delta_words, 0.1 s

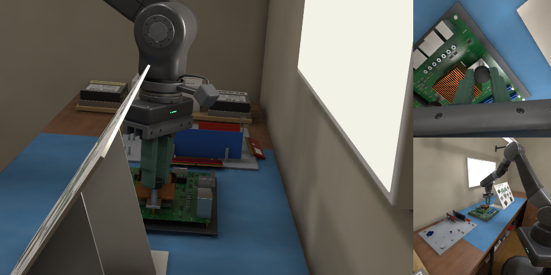R -53 332 991, -1 100 0, -56 -1 -83, 22. Base. Camera 1171, 2 26 97, 100 -7 0

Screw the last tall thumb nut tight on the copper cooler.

R right 0 cw 27 close 13 B500500500
